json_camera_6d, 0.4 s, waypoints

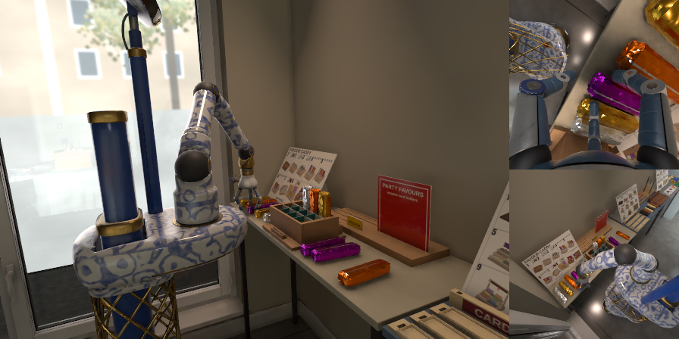R -24 169 1398, 6 98 18, 92 -12 37, 62, tips 0 -39 147, 34 20 147, -34 20 147. Base. Camera 449, -5 -98 -18
{"arm": {"position": [-0.024, 0.169, 1.398], "rotation": [-0.380, -0.141, 0.914, 0.923, -0.121, 0.365], "gripper": 0.062, "thumb": [0.000, -0.039, 0.147], "index": [0.034, 0.020, 0.147], "middle": [-0.034, 0.020, 0.147]}, "base": [0.000, 0.000, 0.000]}

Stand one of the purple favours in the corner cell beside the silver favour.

{"arm": {"position": [-0.024, 0.182, 1.400], "rotation": [-0.381, -0.143, 0.913, 0.923, -0.122, 0.366], "gripper": 0.063, "thumb": [0.000, -0.039, 0.147], "index": [0.034, 0.019, 0.147], "middle": [-0.034, 0.019, 0.147]}, "base": [0.000, 0.001, 0.000]}
